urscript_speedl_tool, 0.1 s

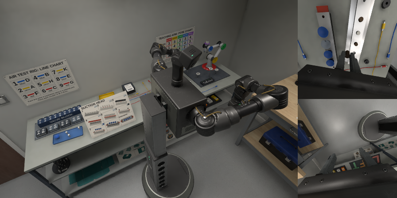R 567 993 850, 0 100 0, -95 0 -32, 71. L 212 1115 1474, 0 100 0, 17 0 -98, 15. Base. Camera 1248, -5 69 72, 100 7 0

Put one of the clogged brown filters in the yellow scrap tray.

speedl(in_tool([0.000, 0.000, 0.000, 0.00, 0.00, 0.00]), a=5) # right
rq_move(90) # right
speedl(in_tool([0.000, 0.000, 0.000, 0.00, 0.00, 0.00]), a=5) # left
rq_move(226) # left
set_base([0.000, 0.000, 0.00])
